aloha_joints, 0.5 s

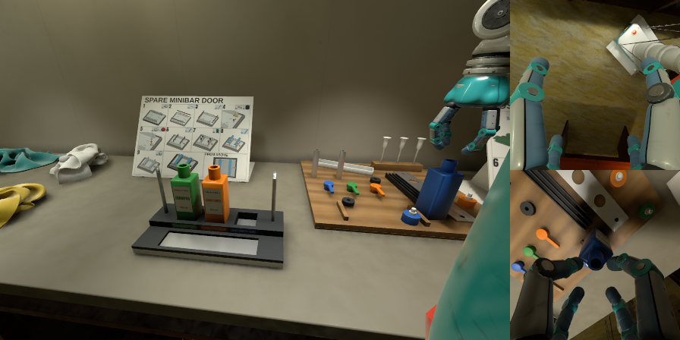R joints 75 144 -106 116 105 -65 -146, 124 -635 992, 1 0 -100, -60 80 0, 42, tips 0 -27 123, 27 0 123, 0 28 123, -28 0 123. L joints 89 78 -44 113 -60 115 -25, 346 300 1225, 0 0 -100, 0 -100 0, 126, tips 0 73 123, 73 0 123, 0 -73 123, -73 0 123. Torso joints 476. Base. Head -46 23. Camera 140 -66 1105, 64 -66 -39, -72 -70 0
[1.554, 1.354, -0.771, 1.978, -1.054, 2.007, -0.430, 1.00, 0.000, 0.073, 0.123, 0.073, 0.000, 0.123, 0.000, -0.073, 0.123, -0.073, 0.000, 0.123, 1.313, 2.517, -1.848, 2.033, 1.826, -1.126, -2.548, 0.33, 0.000, -0.027, 0.123, 0.027, 0.000, 0.123, 0.000, 0.028, 0.123, -0.028, 0.000, 0.123, 0.476, 0.000, 0.000, 0.000, -0.797, 0.404]

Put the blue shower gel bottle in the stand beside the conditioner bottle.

[1.553, 1.355, -0.771, 1.980, -1.055, 2.006, -0.430, 1.00, 0.000, 0.073, 0.123, 0.073, 0.000, 0.123, 0.000, -0.073, 0.123, -0.073, 0.000, 0.123, 1.316, 2.519, -1.853, 2.019, 1.830, -1.129, -2.601, 0.33, 0.000, -0.027, 0.123, 0.028, 0.000, 0.123, 0.000, 0.028, 0.123, -0.028, 0.000, 0.123, 0.476, 0.000, 0.000, 0.000, -0.794, 0.403]
